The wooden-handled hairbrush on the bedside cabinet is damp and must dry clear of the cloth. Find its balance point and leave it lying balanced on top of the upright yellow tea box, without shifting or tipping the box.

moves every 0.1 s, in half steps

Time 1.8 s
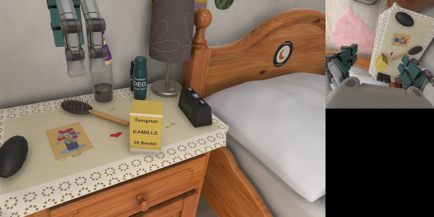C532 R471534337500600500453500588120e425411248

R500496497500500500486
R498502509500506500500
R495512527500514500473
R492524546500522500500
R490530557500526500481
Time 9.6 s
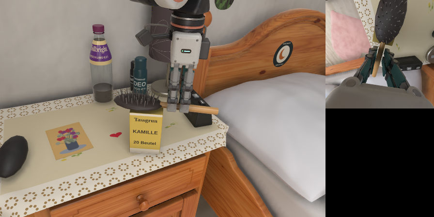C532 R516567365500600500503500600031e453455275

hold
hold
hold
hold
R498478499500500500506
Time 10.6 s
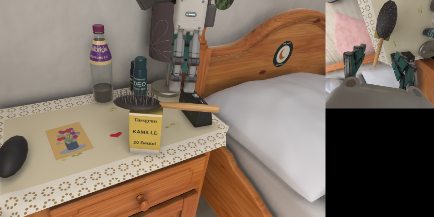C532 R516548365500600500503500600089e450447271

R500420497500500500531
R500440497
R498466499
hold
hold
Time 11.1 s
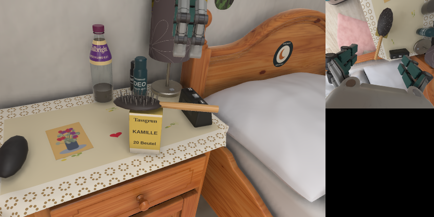C532 R516535365500600500503500600120e448442269

hold
R498496496
hold
hold
hold
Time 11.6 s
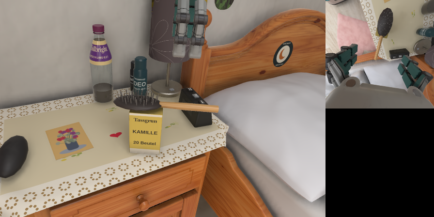C532 R515535365500600500503500600120e448442269

hold
hold
hold
hold
hold
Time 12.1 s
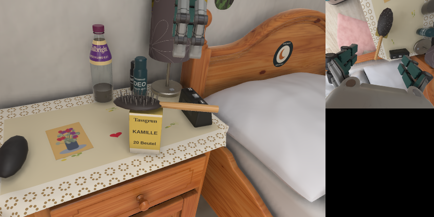C532 R516535365500600500503500600120e448442269

done
